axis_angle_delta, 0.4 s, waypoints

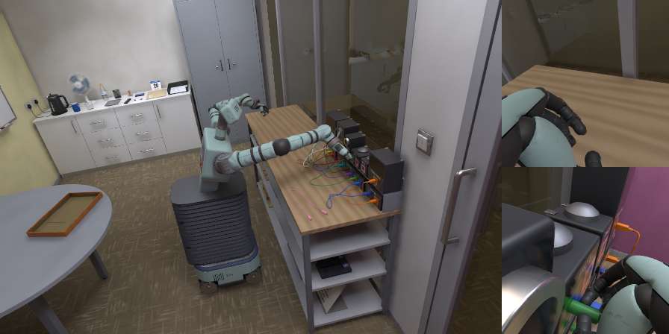R 788 -320 136, 57 0 -82, 0 -100 1, 1, tips 11 29 89, 15 48 93, 6 38 52. L 486 384 204, 42 -32 -85, -60 -80 0, 12, tips 14 -22 90, 15 -56 90, 5 -36 62. Base. Camera 109 -1737 1013, 8 87 -49, 98 -17 -13

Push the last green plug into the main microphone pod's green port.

right position: -2.5 0.0 2.9; rotation: -0.31 0.28 0.91 0.3; gripper: 0.9; thumb: 0.0 -0.6 0.0; index: -0.1 0.6 -0.1; middle: 0.0 0.0 0.0
left position: 2.5 -3.4 -8.1; rotation: -0.08 -0.06 -0.99 17.7; gripper: 1.2; thumb: 0.0 0.0 0.1; index: 0.0 -0.2 0.2; middle: 0.0 0.0 0.0
base: 0.0 0.0 0.0
